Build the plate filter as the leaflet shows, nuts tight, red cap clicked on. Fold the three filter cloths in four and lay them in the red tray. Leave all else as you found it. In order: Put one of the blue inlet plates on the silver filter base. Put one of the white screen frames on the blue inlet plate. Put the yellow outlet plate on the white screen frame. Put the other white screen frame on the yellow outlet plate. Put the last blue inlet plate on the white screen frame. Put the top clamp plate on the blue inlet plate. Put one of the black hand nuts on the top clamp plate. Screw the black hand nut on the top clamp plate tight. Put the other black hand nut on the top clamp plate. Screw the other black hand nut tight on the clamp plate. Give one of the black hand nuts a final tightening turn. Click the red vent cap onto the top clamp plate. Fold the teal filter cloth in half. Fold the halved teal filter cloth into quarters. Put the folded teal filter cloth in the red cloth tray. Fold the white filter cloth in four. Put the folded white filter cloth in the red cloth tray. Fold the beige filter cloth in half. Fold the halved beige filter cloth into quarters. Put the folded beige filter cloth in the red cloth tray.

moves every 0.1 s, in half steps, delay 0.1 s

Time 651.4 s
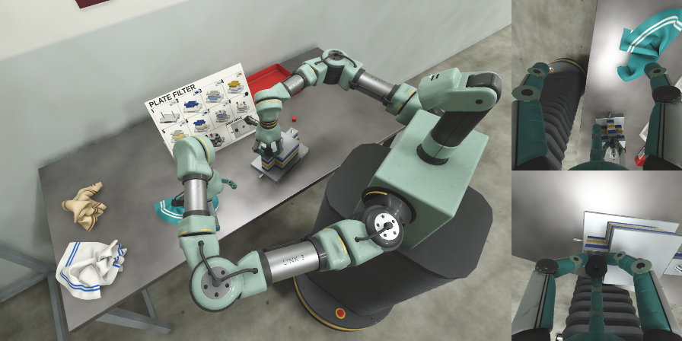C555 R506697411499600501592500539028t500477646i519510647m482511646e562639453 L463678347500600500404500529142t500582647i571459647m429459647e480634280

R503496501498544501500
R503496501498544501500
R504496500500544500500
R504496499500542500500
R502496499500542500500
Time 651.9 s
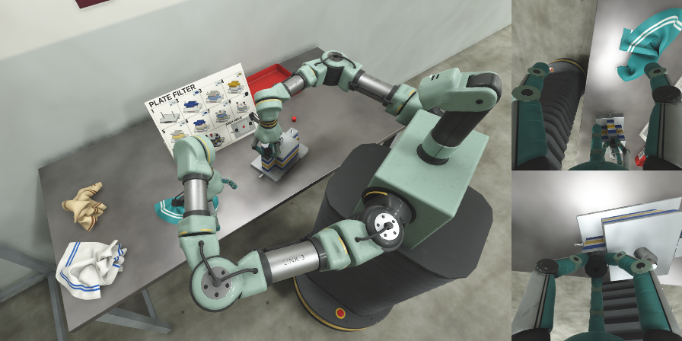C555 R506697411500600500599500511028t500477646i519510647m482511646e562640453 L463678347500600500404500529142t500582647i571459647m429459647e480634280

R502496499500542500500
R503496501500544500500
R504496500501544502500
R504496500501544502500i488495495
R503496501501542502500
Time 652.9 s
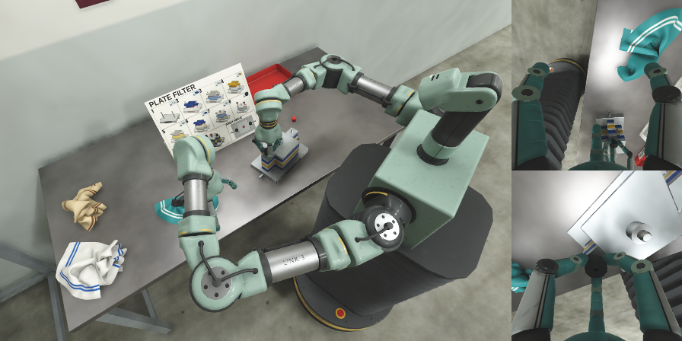C555 R506697411500600501589501455028t500477646i519510647m481510647e562644453 L463678347500600500404500529142t500582647i571459647m429459647e480634281

hold
hold
R504496500
hold
hold
R504496500500520500500
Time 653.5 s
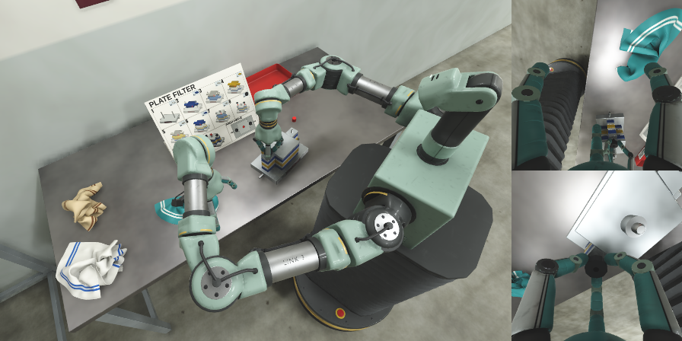C555 R506697411500600501584500446028t500477646i519511646m481511646e562644453 L463678347500600500404500529142t500582647i571459647m429459647e480634281

R504496500500554500500
R504496499500584500500
R504496499501604502500
R504496499501610502500
R504496500501612502500
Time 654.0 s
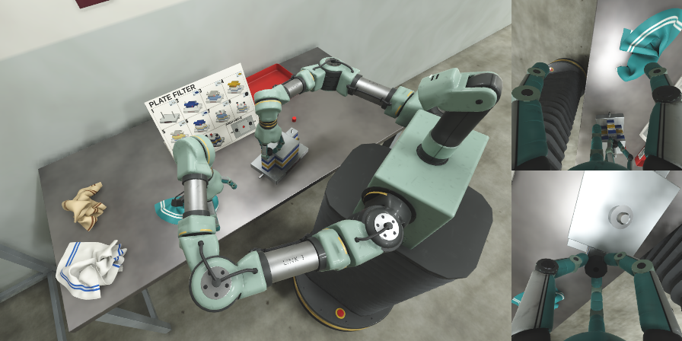C555 R506697411500600501555501416028t500477646i519511646m481511646e561647453 L463678347500600500404500529142t500582647i571459647m429459647e480634281

R504496500498612501500
R502496499498612501500
R502496499498612501500
R502496499500612500500
R502496499500612500500
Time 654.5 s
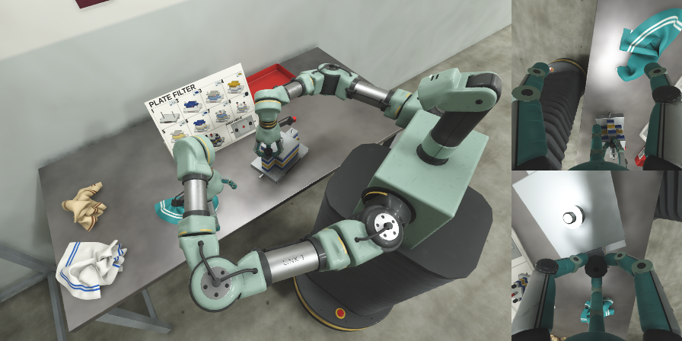C555 R506697411500600500490500401028t500477646i519511646m481511646e561651452 L463678347500600500404500529142t500582647i571459647m429459647e480634281

R504496499500612500500
R504496499500612500500
R504496500501612502500
R504496500501612502500
R504496500500592500500
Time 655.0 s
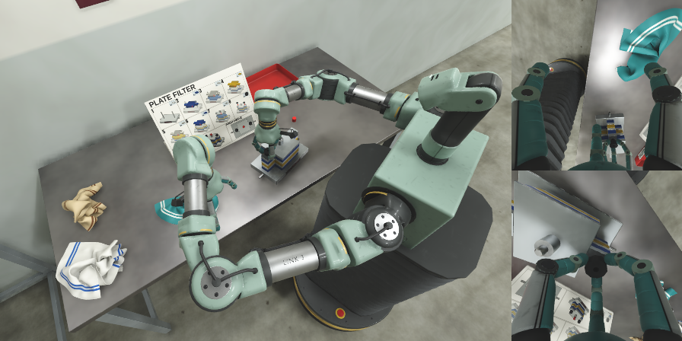C555 R506697410500600500420500440028t500477646i519511646m481511646e560657451 L463678347500600500404500529142t500582647i571459647m429459647e480634280

R504496500500560500500
Ri492496497m509494495
hold
Rt500506498i490496497m510493495
R504496499i489495496m511492495
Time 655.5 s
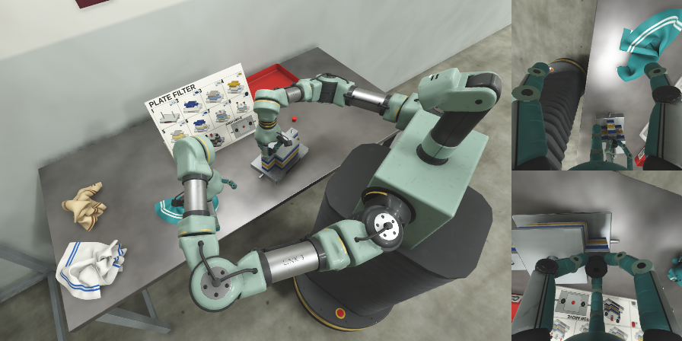C555 R506697411500600500405500470028t500477646i519511646m481511646e560658450 L463678347500600500404500529142t500582647i571459647m429459647e480634280

R504498500t500505498i492496497m508494496
Rt500501500i498499499m503498499
Rt500499500i501501500m500501500
Rt500497500i502501500m498501500
Rt500496500i503502500m497502500
Rt500496500i504502500m497501500
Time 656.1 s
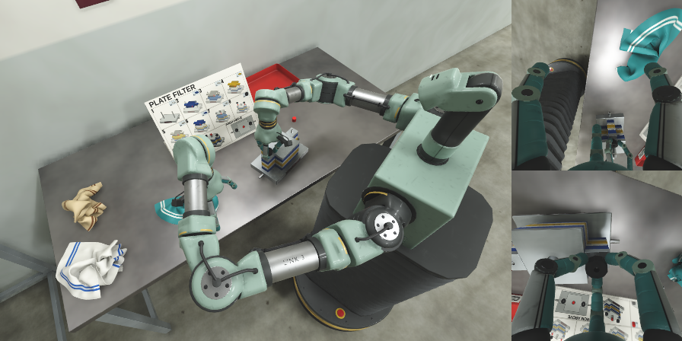C555 R506697410500600500405500470033t500475646i521512647m479513647e560658450 L463678347500600500404500529142t500582647i571459647m429459647e480634281

Rt500498500
Rt500499500i503502500m497501500
Rt500499501
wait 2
R502496499500494500500t500499500
R502496499500472500500
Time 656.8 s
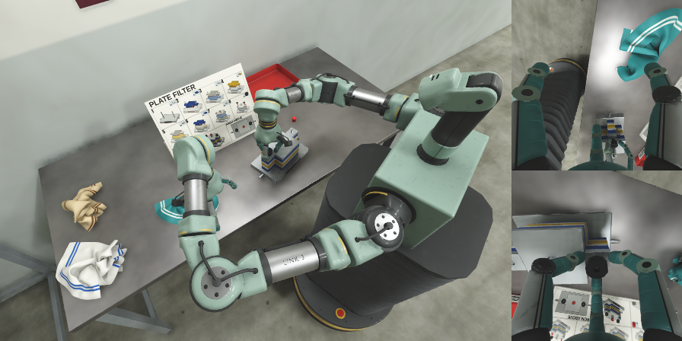C555 R506697411500600500405501470041t500472647i525514647m475514647e560659450 L463678347500600500404500529142t500582647i571459647m429459647e480634281

R502496499500446500500
R503496501500426500500
R504498500500418500500
R505498502500416500500
R503498501500414500500
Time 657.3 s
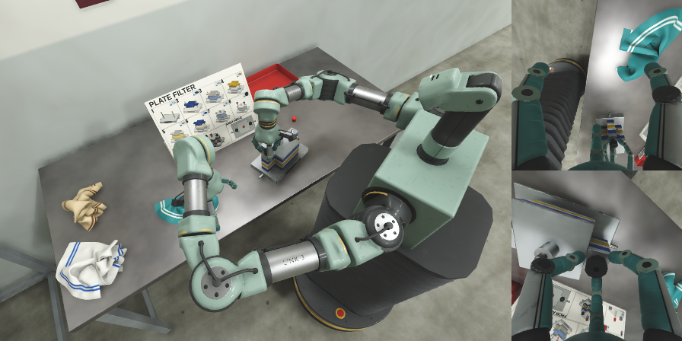C555 R506697410500600500423501436042t500471647i525514647m475514647e560656451 L463678347500600500404500529142t500582647i571459647m429459647e480634281

R503498501500414500500
R502496499500414500500
R503496501500414500500
R504496500500414500500
R504498500500414500500
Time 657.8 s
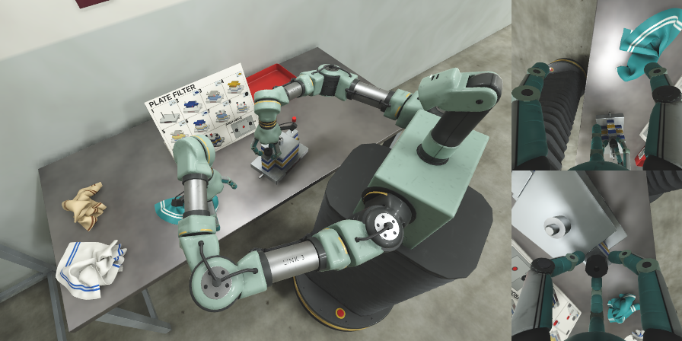C555 R506697411500600501476501403042t500471647i525514647m475514647e561650452 L463678347500600500404500529142t500582647i571459647m429459647e480634281

R504498500500414500500
R503498501500414500500
R503496501500414500500
R503496501500414500500
R504496500500414500500
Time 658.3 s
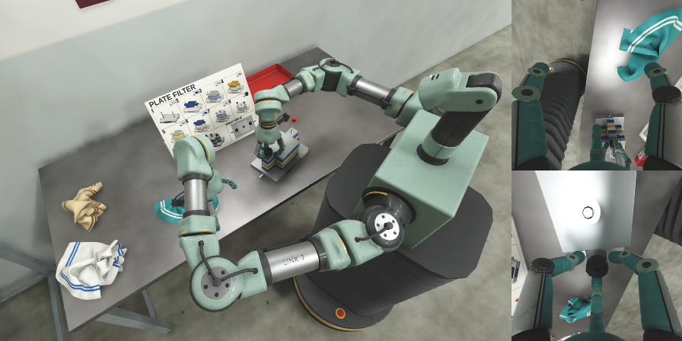C555 R506697411500600501528501404042t500471647i525514647m475514647e561646453 L463678347500600500404500529142t500582647i571459647m429459647e480634281

R504498500500414500500
R504498500500414500500
R504498500500414500500
R502496499500414500500
R504498499500414500500
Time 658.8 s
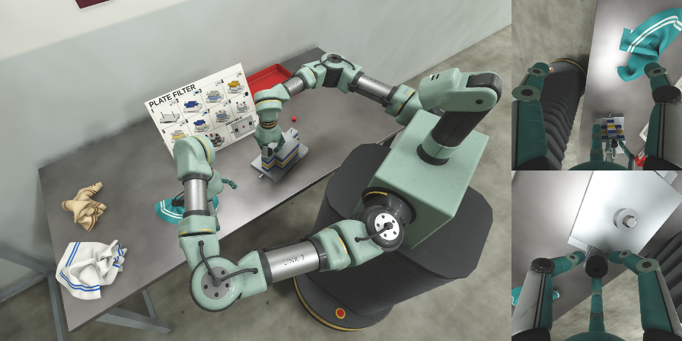C555 R506697411500600501580501440042t500471647i525514647m475514647e562641453 L463678347500600500404500529142t500582647i571459647m429459647e480634281

R504496500500414500500
R504498500500414500500
R504498500500414500500
R504498500500414500500
R502496499500414500500
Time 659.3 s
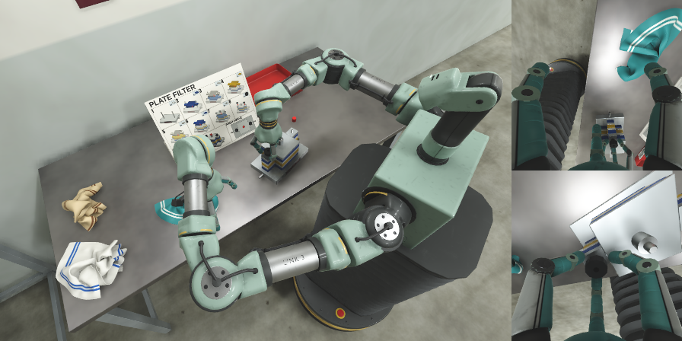C555 R506697411499600500600501494042t500471647i525514647m475514647e563637453 L463678347500600500404500529142t500582647i571459647m429459647e480634281

R503496501500420500500
R502498499500442500500
hold
R504498500
hold
